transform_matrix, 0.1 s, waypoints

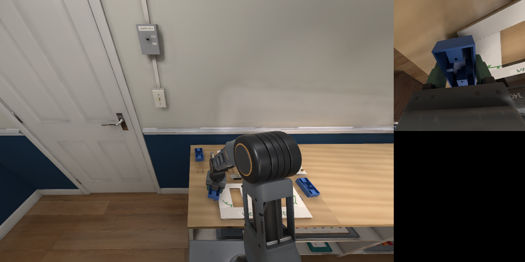R 407 73 63, 0 1 -100, -24 -97 -1, 57. Base. Camera 27 167 730, 80 0 -60, 1 -100 0
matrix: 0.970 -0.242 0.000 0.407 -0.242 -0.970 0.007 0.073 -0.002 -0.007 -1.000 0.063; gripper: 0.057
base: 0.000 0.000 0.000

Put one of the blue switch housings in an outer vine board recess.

matrix: 0.993 -0.121 -0.001 0.394 -0.121 -0.993 -0.002 0.021 0.000 0.002 -1.000 0.063; gripper: 0.047
